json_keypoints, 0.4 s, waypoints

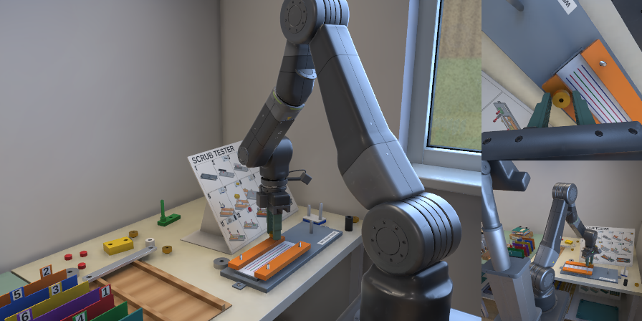R 458 -200 53, 0 0 -100, -81 59 0, 32. Base. Camera -115 690 508, 59 -77 -24, -80 -61 -1
{"arm": {"points": [458.2, -200.1, 172.8, 478.8, -215.7, 52.8, 436.8, -185.0, 52.9]}, "base": [0.0, 0.0, 0.000]}

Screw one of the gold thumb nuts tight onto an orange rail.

{"arm": {"points": [458.6, -199.9, 173.1, 483.3, -193.3, 53.0, 433.1, -207.0, 53.2]}, "base": [0.3, -0.6, 0.001]}
